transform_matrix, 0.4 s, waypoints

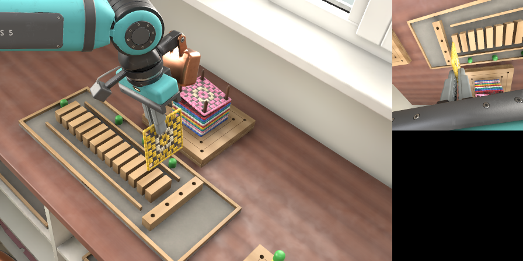R 482 -317 987, 12 -19 -97, 16 97 -17, 5. Camera -34 -667 1593, 64 33 -70, 55 -83 11
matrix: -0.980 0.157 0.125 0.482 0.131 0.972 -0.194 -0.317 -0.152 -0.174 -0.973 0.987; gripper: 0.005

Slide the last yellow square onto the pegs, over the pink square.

matrix: -0.987 0.139 0.082 0.530 0.080 0.864 -0.497 -0.302 -0.140 -0.484 -0.864 1.026; gripper: 0.000
